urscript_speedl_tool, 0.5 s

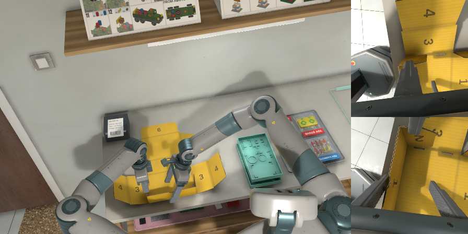R -129 1442 847, -35 93 -15, -23 7 97, 96. L -227 1382 821, 2 100 -9, -21 9 97, 0. Base. Camera 1473, -6 75 66, 100 7 0

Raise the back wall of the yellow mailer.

speedl(in_tool([-0.013, 0.013, 0.031, 0.00, -0.01, 0.00]), a=5) # right
rq_move(70) # right
speedl(in_tool([0.000, -0.002, -0.024, 0.00, 0.00, 0.00]), a=5) # left
rq_move(255) # left
set_base([0.000, 0.000, 0.000])
